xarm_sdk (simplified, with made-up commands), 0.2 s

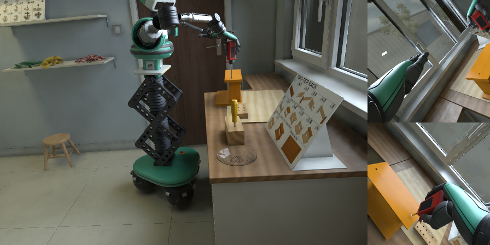R 496 -116 1069, -1 1 -100, 93 38 0, 35, tips 12 23 123, 23 72 125, 5 75 126, -12 76 122, -27 69 110. L 460 343 1079, 54 -33 -77, -61 48 -63, 29, tips 55 -104 74, 27 -144 97, 4 -153 102, -18 -145 97, -40 -123 85. Base. Camera 519 -1814 1291, -19 92 -36, 98 17 -9
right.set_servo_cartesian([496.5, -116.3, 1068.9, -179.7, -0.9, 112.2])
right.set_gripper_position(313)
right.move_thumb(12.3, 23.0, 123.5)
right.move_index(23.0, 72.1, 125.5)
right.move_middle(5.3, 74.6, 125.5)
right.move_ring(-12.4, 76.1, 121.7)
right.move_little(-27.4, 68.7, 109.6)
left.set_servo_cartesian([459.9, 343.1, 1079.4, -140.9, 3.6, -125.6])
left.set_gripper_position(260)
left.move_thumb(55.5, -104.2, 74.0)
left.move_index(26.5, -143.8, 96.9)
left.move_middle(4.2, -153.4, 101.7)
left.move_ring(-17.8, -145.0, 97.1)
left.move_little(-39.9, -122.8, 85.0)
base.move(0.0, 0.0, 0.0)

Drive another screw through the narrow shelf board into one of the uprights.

right.set_servo_cartesian([497.4, -119.1, 1056.0, -179.1, -1.2, 111.5])
right.set_gripper_position(180)
right.move_thumb(21.5, 70.6, 99.9)
right.move_index(20.2, 42.8, 114.6)
right.move_middle(4.3, 56.5, 120.2)
right.move_ring(-11.9, 67.6, 120.4)
right.move_little(-27.3, 68.5, 109.6)
left.set_servo_cartesian([461.9, 342.4, 1078.6, -141.0, 3.5, -125.6])
left.move_thumb(55.5, -104.6, 74.1)
left.move_index(26.5, -143.9, 97.0)
left.move_middle(4.2, -153.1, 102.1)
left.move_ring(-17.6, -144.6, 97.7)
left.move_little(-39.8, -121.9, 85.6)
base.move(0.2, 0.0, 0.0)
